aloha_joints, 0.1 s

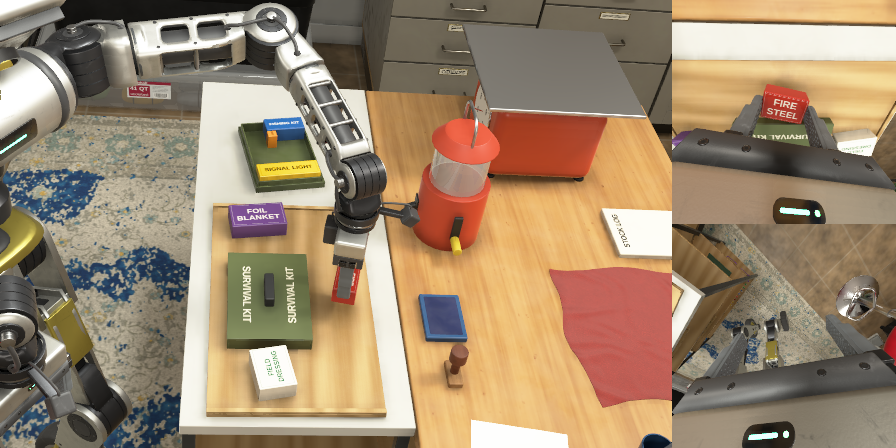R joints -32 128 33 120 116 -71 46, 370 -264 199, 0 0 -100, 0 -100 0, 110. L joints 100 46 -117 82 -80 72 52, 513 297 78, 1 0 -100, 35 -94 1, 58. Torso joints 427. Base. Camera 926 -723 1162, -30 69 -66, 87 48 11
[1.752, 0.811, -2.037, 1.423, -1.393, 1.254, 0.912, 0.52, -0.563, 2.236, 0.579, 2.087, 2.023, -1.235, 0.807, 1.00, 0.427, 0.000, 0.000, 0.000]

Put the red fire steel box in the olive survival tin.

[1.829, 0.953, -2.042, 1.565, -1.414, 1.309, 0.950, 0.49, -0.562, 2.237, 0.580, 2.088, 2.024, -1.235, 0.809, 1.00, 0.427, 0.000, 0.000, 0.000]
